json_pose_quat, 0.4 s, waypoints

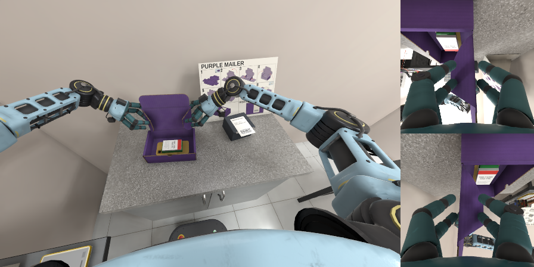R 539 -37 151, 7 76 -65, -100 9 0, 36, tips 18 -26 131, 19 26 131, -19 26 131, -19 -26 131. L 558 155 150, -8 -76 -64, 100 -10 0, 35, tips 19 26 131, 19 -26 131, -19 -26 131, -19 26 131. Base. Camera 128 -12 570, 60 -10 -79, -16 -99 0
{"right": {"position": [0.539, -0.037, 0.151], "rotation": [0.311, -0.611, 0.671, 0.283], "gripper": 0.036, "thumb": [0.018, -0.026, 0.131], "index": [0.019, 0.026, 0.131], "middle": [-0.019, 0.026, 0.131], "ring": [-0.019, -0.026, 0.131]}, "left": {"position": [0.558, 0.155, 0.150], "rotation": [0.283, 0.671, 0.610, -0.314], "gripper": 0.035, "thumb": [0.019, 0.026, 0.131], "index": [0.019, -0.026, 0.131], "middle": [-0.019, -0.026, 0.131], "ring": [-0.019, 0.026, 0.131]}, "base": [0.000, 0.000, 0.000]}

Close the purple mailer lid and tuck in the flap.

{"right": {"position": [0.541, -0.032, 0.150], "rotation": [0.312, -0.610, 0.672, 0.282], "gripper": 0.024, "thumb": [0.018, -0.019, 0.131], "index": [0.019, 0.021, 0.131], "middle": [-0.019, 0.027, 0.131], "ring": [-0.019, -0.022, 0.132]}, "left": {"position": [0.558, 0.150, 0.149], "rotation": [0.283, 0.670, 0.610, -0.314], "gripper": 0.025, "thumb": [0.019, 0.021, 0.131], "index": [0.019, -0.021, 0.131], "middle": [-0.019, -0.027, 0.131], "ring": [-0.019, 0.022, 0.131]}}
